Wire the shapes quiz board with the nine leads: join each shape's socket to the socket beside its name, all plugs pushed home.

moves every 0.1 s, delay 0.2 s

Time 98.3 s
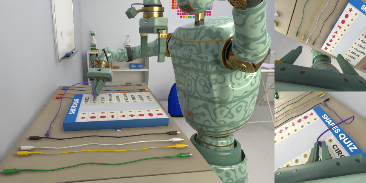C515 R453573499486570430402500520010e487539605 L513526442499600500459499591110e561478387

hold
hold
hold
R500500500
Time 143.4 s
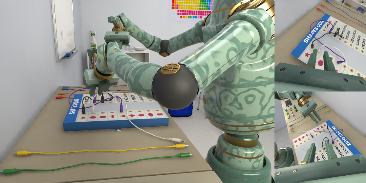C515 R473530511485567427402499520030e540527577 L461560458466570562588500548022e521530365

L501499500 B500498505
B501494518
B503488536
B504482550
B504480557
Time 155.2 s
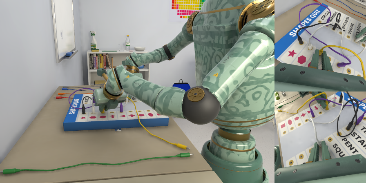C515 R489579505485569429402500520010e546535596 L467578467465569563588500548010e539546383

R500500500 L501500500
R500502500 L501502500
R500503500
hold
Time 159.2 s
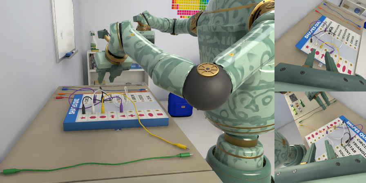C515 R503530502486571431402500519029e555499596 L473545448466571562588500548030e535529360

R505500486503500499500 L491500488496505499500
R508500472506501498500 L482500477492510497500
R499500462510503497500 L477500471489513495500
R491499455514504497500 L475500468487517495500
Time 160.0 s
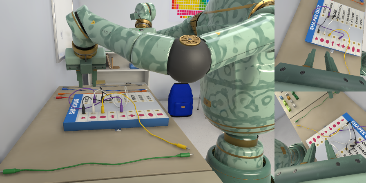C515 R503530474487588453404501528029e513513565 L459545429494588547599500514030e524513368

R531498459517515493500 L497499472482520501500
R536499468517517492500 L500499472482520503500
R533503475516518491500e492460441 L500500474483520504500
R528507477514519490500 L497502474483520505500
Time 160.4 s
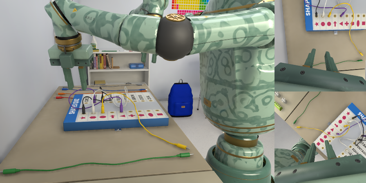C515 R515530455489598482412500548029e498490533 L457544416504597522598500482030e520505375

R520511476512520489500 L491505475483520507500
R514515475511520488500 L487507477484520508500
R511518476510520488500 L483511478485520508500
R510520477508521488500 L479514479485521510500
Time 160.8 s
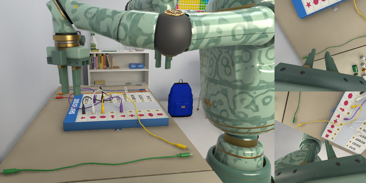C515 R524535445503600504431499572029e499482511 L453547405498600497588500452030e520504377

R509521479506521488500e502517478 L475516481487521512500
R509521481506522487500e501522483 L472518481488520513500
R508522482504522487500 L470521481489520514500
R507523482503522488500 L468524482490520514500
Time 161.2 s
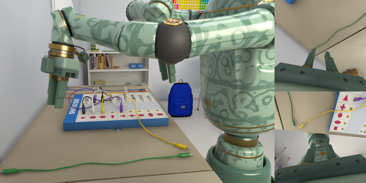C515 R529545435525596512458499591029e501488499 L443554396478595479568500427030e520510377

R507523483502523488500 L467526482491521516500
R507523484501523488500 L468527481492521517500
R507523484500523489500 L472530479494520517500
R507524484499523489500 L477533479495520517500
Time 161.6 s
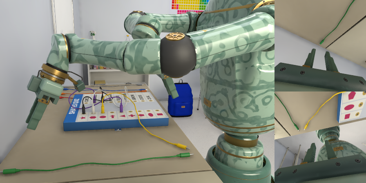C515 R531555427546589504492500600029e501498497 L428565387451584477542500409030e523517374

R507524484498523489500 L485532484497516514500
R507526484497523489500 L493530490499510509500
R507527484496523490500 L497518496500505505500
R507529484495523491500 L499507499
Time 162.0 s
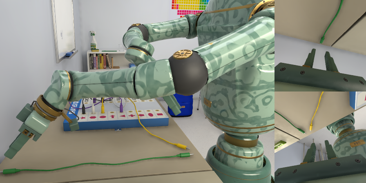C515 R534567420559579484527499596029e501512500 L421579379432572486520500402030e528525370

R505528487496519494500
R503527492497513496500
R502518496498507498500 L501499500
hold
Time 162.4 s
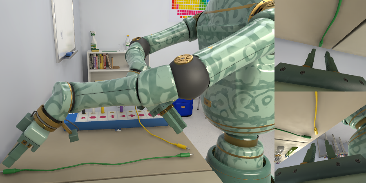C515 R536579414560571463553499585029e504525505 L421581379431571487519500402030e528526370

hold
hold
R499509499500503500500 L498509502
R498519497499506500500 L496518503500499500500
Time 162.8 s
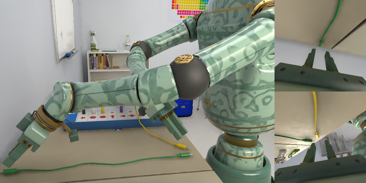C515 R537581414559571462555500584029e505526506 L421581379431571487519500402030e528526370

R499520498499505500500 L497520503
R500516499500503501500 L500515501
R500508500 L501507500
hold
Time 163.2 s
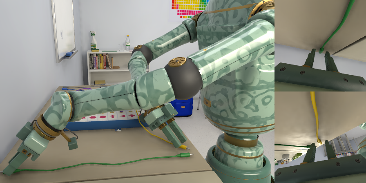C515 R536589413556571457560500580029e507531506 L420589380431571486520500402030e526529377

hold
R501502500500500500470 L501502499500500500470
hold
hold
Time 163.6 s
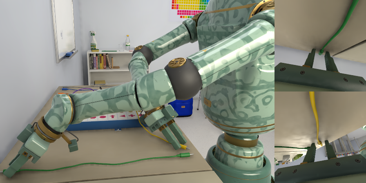C515 R536589413556570457561501580021e507531506 L420589380430570487520501402026e527529377

hold
R500500500501499500500 L500500497
R499488501501498501500 L501489498500498498500
R497472504502497502500 L503475501500496496500
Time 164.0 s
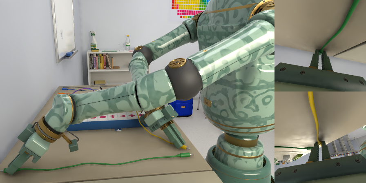C515 R536589413556570457560500580010e507531506 L420589380430570487519501402010e527529377

R490459512503493504500 L511463512502492492500
R482453521504488507500 L521461523503486488500e493480497
R477451527505484509500 L526465528504483485500
R475452530506483509500 L529471530506482483500
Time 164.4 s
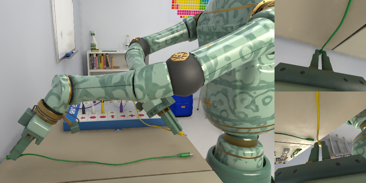C515 R531573418555576466552501586010e501518508 L424575385441578481532501405010e525523373

R473452532506482511500 L532475531508481483500
R472454533505480512500 L534479530509481484500
R471457535505479513500 L534483528509482485500
R469459536504478514500 L533486528510482486500
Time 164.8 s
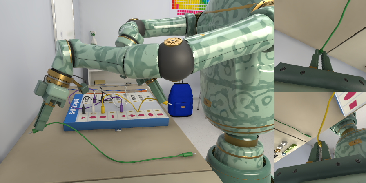C515 R519553432548587486527501596010e498498511 L438565398467592478557501418010e521517379

R468463538502478515500 L531489529512481487500
R467468539501478515500 L528492529513481487500
R465473541500478515500 L525496530514481488500
R464477542499477515500e504490533 L523498530515481489500
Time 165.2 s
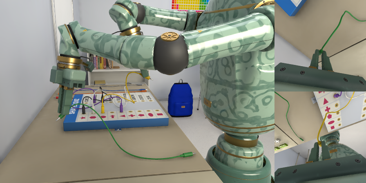C515 R505537448529596501494501600010e498482519 L451560411490599489577501437010e520515382

R464482543497477515500e504501538 L522499530515481490500
R465487542496478515500 L521500530516482491500
R464491543495478515500 L522500530517482492500
R463494543494478514500 L524500530517481494500
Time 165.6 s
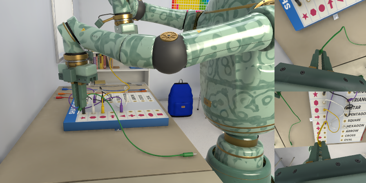C515 R489529466505600501461501592010e500482536 L460559424504599511592501461010e520516382

R464498543492478513500 L527500531517481495500
R464501544491478512500 L529500532518481496500
R464505543490479511500 L530502533519482497500
R463508542489479511500 L529506533519482498500
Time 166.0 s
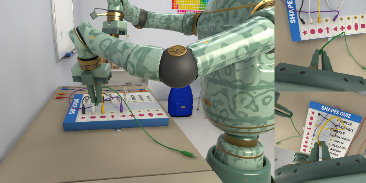C515 R472527485487598487433501574010e506493556 L471559437503593538599501489010e526524374

R463513543488479510500e523538528 L524519532518482500500
R465518542488479509500 L515529531518482501500
R469528537487480508500 L502526537516484502500
R473537530487481506500 L492516542513487503500
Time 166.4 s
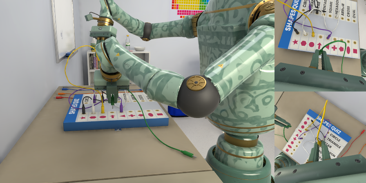C515 R455533504481591464412501548010e515509569 L480567451490579561599500517010e538542370

R479547524488481505500 L490508539508492502500
R485553516488483504500 L492502529
R489555507488484503500 L495500515
R493554497489485503500
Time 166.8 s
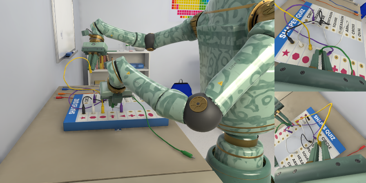C515 R445553516488581443402501521010e519522569 L476572467480570568596500529010e539549381

R497541475490487502500 L500499500
R499524457492489501500
R500511456496493500500
R501503465
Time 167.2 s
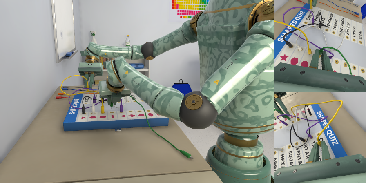C515 R443571507499572430400500501010e515531556 L475572469480571568596500529010e538548382

R501499481
hold
R500499499499500500500
hold
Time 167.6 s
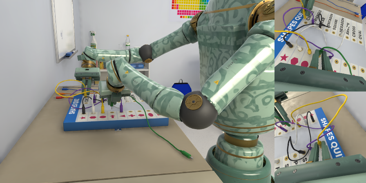C515 R443572498501571430400500499010e513532552 L475572469480571568596500529010e538548382

R501499499
hold
hold
R501500500
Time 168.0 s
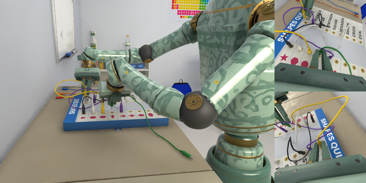C515 R443572498501571429400500499010e513533552 L475572468480571568596500529010e538548382

R501503501 L501503499
R501507502 L502507498
R501507501 L502508499
R501506500 L501506500
R501506500 L501505500
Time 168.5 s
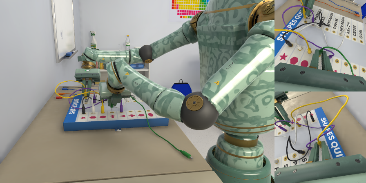C515 R443574498501571429400500499010e514533551 L476574468480571568596500529010e539549382

R500505500 L501505500
R501504501
hold
hold
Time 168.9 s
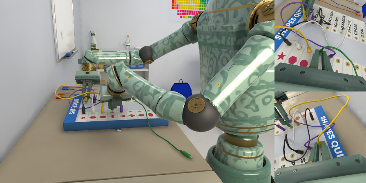C515 R443576498501570429400500499010e514534550 L476576468480570568596500529010e540550382

R501506501 L500507500
R501511501 L501511500
R501513501 L501512500
R501513501 L501514500
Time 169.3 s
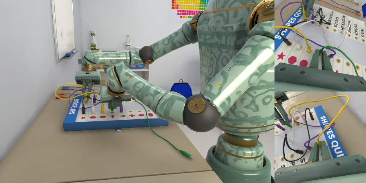C515 R443577498500570429400499499010e514535550 L476577468480570569596500529010e541551382

R501513501 L500514500
L500512500
R501504501 L501504500
R501499501 L501499500
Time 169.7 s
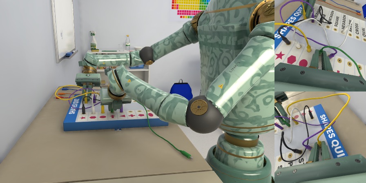C515 R443578498500569428400499499010e514535549 L476578468479569569596500529010e541552383

R501500501 L501500500498500499500
R501502501 L501502500
hold
R501503501
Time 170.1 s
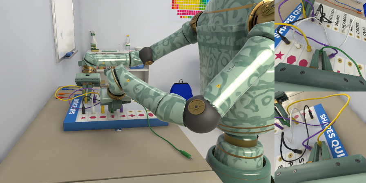C515 R443578498501570429400500499010e514535550 L476578468479570568596500529010e541551383

hold
hold
hold
R501503501501500500512 L501503500499500500512
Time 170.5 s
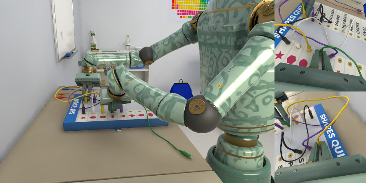C515 R443578498500570429400499499010e514535550 L476578468479570568596500529010e541551383

hold
hold
L500499500
R500493505 L502493494
R500484514 L504484485
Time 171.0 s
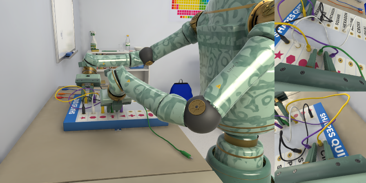C515 R443579498500570429400500499022e514535550 L476579468479571568596500529022e541551383

R502470516502503499500 L504474475
R506456511505508499500 L503466465
R509448504508512499500 L500462458
R511446496510515498500 L495462454
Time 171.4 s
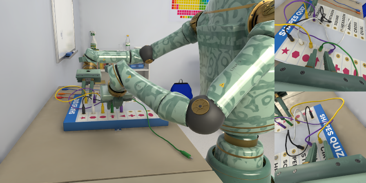C515 R443569503498572431400500503022e516531558 L477571460479571568596501529022e541547373

R512446489511518497508 L492469450500500499508
R514449484511519497500 L491481446
R519454478512519496500 L490491444
R524460472512521494500 L490497443
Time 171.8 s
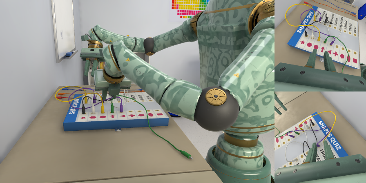C515 R449546501485582445404500527030e516519566 L475556438479571567596500530030e543538358

R528469467512522493500 L492499451
R530477465511521492500 L494499462
R531483464510521492500 L496499477
R532488464510522491500 L499500490
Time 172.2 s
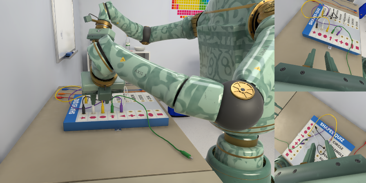C515 R460530488478592467418500557030e509504560 L472555415479571568596500529030e548534350

R532492465509522490500 L500500498500500500500
R532495465508522489500
R531498465507522488500
R531500465506522488500
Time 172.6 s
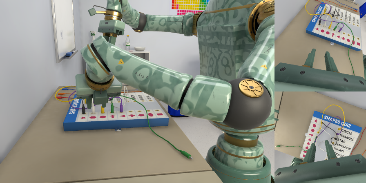C515 R474525472484598488441500581030e501488544 L471555411479571568596500529030e548533349

R531502465505522487500
R531505465504522487500
R531508466502522487500
R531510466501522487500e499501470
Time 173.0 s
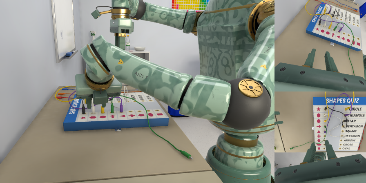C515 R488526457501600501471500596030e500477525 L471555411479571568596500529030e548533349

R529512466500521487500e498508473 Le500504502
R530516466499522487500
R529519467498522487500
R529522468496522487500
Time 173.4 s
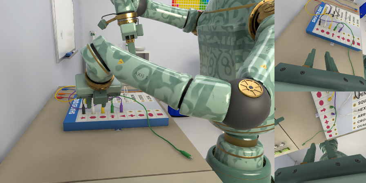C515 R502532442522598499505500600030e500479512 L471555411479571568596500529030e548535349

R530526468495522487500
R528530468494522488500
R527534469493522488500
R528538470492521489500
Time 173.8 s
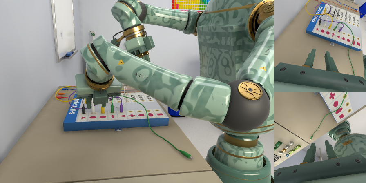C515 R515542427538591485538499593030e499489507 L471555411479571568596500529030e548534349

R528541469491521490500
R527541470490521491500
R527542471490519492500
R525542473491517494500e509541495
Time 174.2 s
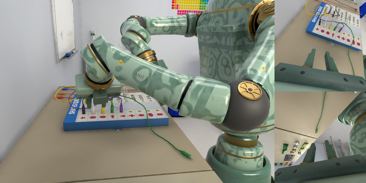C515 R527560413545581462566499575030e499506505 L471555411479571568596500529030e548534349

R520538478492513496500
R513532487494508498500
R505521495497504499500
R501509499
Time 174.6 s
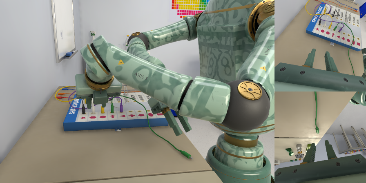C515 R537577403541572444581499559030e503521503 L471555411479571568596500529030e548534349

hold
hold
R500510498500503501500
R499519497500505501500
